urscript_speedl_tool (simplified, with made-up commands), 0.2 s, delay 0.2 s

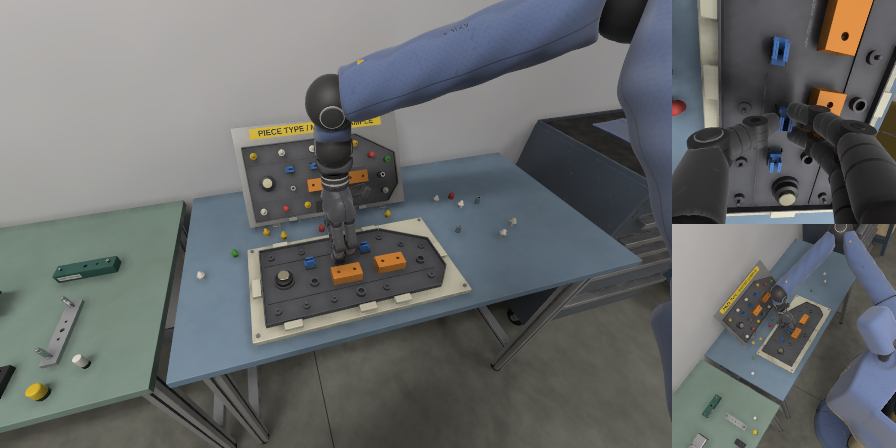R 6 543 491, 4 99 -13, 34 -13 -93, 6, tips 0 -15 175, 15 12 177, -15 15 178. Head -2 43. Camera 595, 0 69 73, 100 0 0

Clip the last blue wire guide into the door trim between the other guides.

speedl(in_tool([-0.002, 0.000, 0.002, -0.01, 0.02, -0.02]), a=5)
rq_move(255)
set_thumb([0.000, 0.000, 0.000])
set_index([0.000, 0.000, 0.000])
set_middle([0.000, 0.000, 0.000])
set_head([0.00, 0.00])
